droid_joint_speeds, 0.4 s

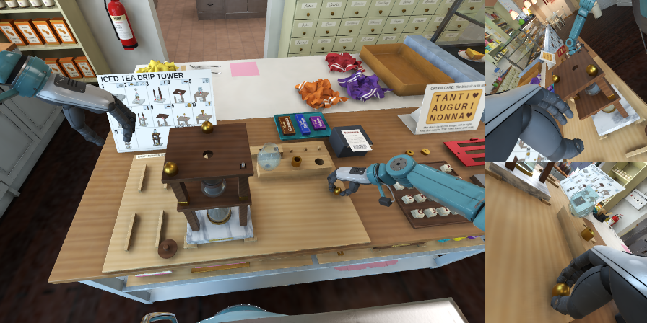R joints 39 52 -59 60 113 -38 -71, 481 -378 790, 2 3 -100, 70 72 4, 19, tips 15 29 124, 23 62 126, 7 63 126. L joints 95 60 -86 99 114 -66 -40, 466 231 1123, 0 0 -100, -26 97 0, 36, tips 16 -21 124, 24 -72 125, 6 -72 125. Torso joints 388. Base. Camera 119 -7 1439, 63 -6 -78, -10 -100 0

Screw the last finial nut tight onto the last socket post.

[0.17, 0.31, -0.02, 0.55, -0.17, -0.23, 0.29, 0.96, 0.000, 0.000, 0.000, 0.000, 0.000, 0.000, 0.000, 0.000, 0.000, 0.00, 0.00, 0.00, 0.00, 0.00, 0.00, 0.00, 0.63, 0.000, 0.000, 0.000, 0.000, 0.000, 0.000, 0.000, 0.000, 0.000, 0.000, 0.000, 0.000, 0.000]
